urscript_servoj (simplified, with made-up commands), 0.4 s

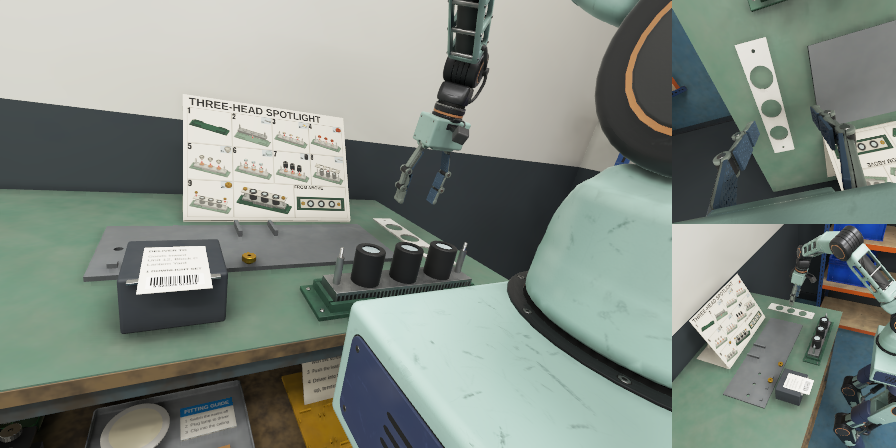R joints 3 45 -39 89 42 51 123, 558 -266 128, 17 0 -99, 1 100 0, 84. Torso joints 363. Base. Camera -36 254 291, 83 -45 -33, -42 -90 15
servoj([0.0548, 0.7921, -0.6740, 1.5599, 0.7317, 0.8896, 2.1503])
rq_move(100)
set_torso([0.363])
set_base([0.000, 0.000, 0.0000])

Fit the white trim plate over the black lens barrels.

servoj([0.1539, 0.9499, -0.6120, 1.4284, 0.8145, 0.8276, 2.1375])
